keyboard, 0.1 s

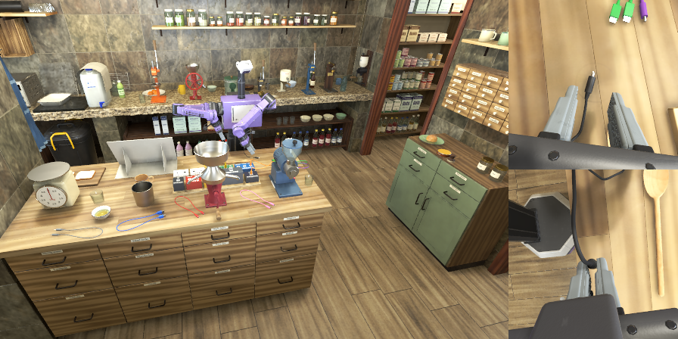R -228 975 2015, 36 93 10, 28 0 -96, 10. L 5 1063 1969, 55 83 -4, -8 0 -100, 38. Base. Camera 1128, 1 53 85, 100 -1 0

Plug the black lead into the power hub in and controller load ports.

R> x10 L> a1 f1
